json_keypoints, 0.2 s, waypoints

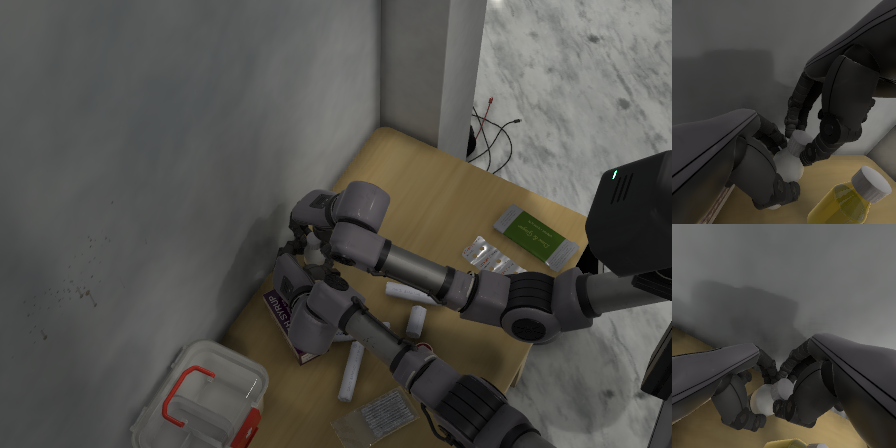R 712 -141 122, 1 0 -100, 98 -21 1, 23, tips 10 28 124, 22 65 124, 5 66 125, -12 43 55, -28 40 50. L 712 -140 76, -5 -82 -57, -100 6 -1, 42, tips 13 -19 124, 23 -75 126, 5 -76 126, -12 -43 55, -28 -40 51. Base. Camera 231 619 1600, 26 -46 -85, -90 -44 -4
{"right": {"points": [711.2, -141.1, 241.6, 691.4, -136.8, 121.5, 733.0, -146.0, 121.8], "thumb": [10.1, 27.8, 123.9], "index": [22.1, 64.6, 124.4], "middle": [5.0, 66.3, 125.4], "ring": [-11.8, 42.9, 55.4], "little": [-27.8, 40.5, 50.3]}, "left": {"points": [717.8, -41.2, 144.5, 681.4, -137.5, 75.6, 742.8, -141.5, 76.3], "thumb": [13.1, -18.7, 124.2], "index": [23.0, -74.6, 125.7], "middle": [5.0, -75.8, 126.4], "ring": [-11.8, -42.6, 55.4], "little": [-27.7, -40.0, 50.7]}, "base": [0.0, 0.0, 0.000]}

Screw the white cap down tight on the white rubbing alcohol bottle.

{"right": {"points": [710.7, -142.2, 240.7, 690.3, -139.1, 120.5, 733.0, -145.7, 120.9], "thumb": [11.1, 27.3, 123.8], "index": [22.0, 65.6, 124.4], "middle": [5.0, 67.8, 125.4], "ring": [-11.6, 42.5, 55.7], "little": [-27.5, 40.1, 50.7]}, "left": {"points": [717.6, -42.1, 143.9, 681.4, -138.5, 75.0, 743.1, -142.0, 75.1], "thumb": [13.2, -18.3, 123.7], "index": [22.9, -75.1, 125.7], "middle": [5.0, -76.7, 126.4], "ring": [-11.7, -42.7, 55.3], "little": [-27.4, -39.7, 50.9]}, "base": [-0.1, 0.4, 0.000]}
